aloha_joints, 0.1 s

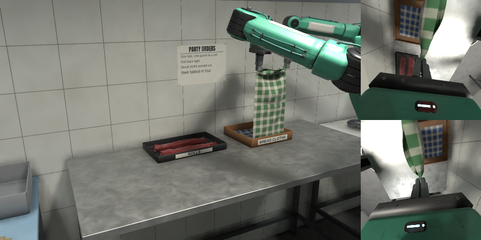R joints 104 23 -86 84 98 -99 -24, 634 -71 401, 6 -1 -100, 100 -5 7, 2. L joints 114 26 -103 85 108 -88 -37, 646 108 400, 7 0 -100, -100 6 -7, 3. Torso joints 749. Base. Camera -490 1156 567, 85 -45 -27, -48 -88 -3
[1.998, 0.452, -1.793, 1.479, 1.892, -1.534, -0.646, 0.03, 1.809, 0.394, -1.501, 1.473, 1.711, -1.729, -0.424, 0.02, 0.749, 0.000, 0.000, 0.000]

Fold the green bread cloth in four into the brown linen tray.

[1.998, 0.452, -1.793, 1.479, 1.892, -1.535, -0.646, 0.04, 1.808, 0.394, -1.500, 1.472, 1.712, -1.729, -0.424, 0.04, 0.749, 0.000, 0.000, 0.000]
